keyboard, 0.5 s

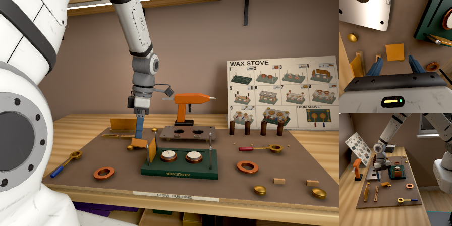R -120 257 645, -19 98 -4, 13 -1 -99, 73. Base. Camera 329, -2 30 95, 100 6 0

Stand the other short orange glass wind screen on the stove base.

> f15 s1
